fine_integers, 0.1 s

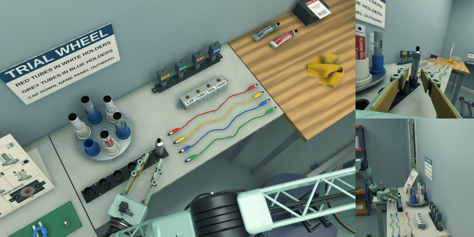R 545 643 967, 57 -82 -10, -82 -57 0, 44. Base. Camera 263 751 2099, 31 -24 -92, -53 -85 4
54455,64252,96712,17367,-9026,15719,4429,0,0,0

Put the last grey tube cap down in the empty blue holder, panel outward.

55999,62050,95812,17480,-9083,15616,4428,0,-1,-2
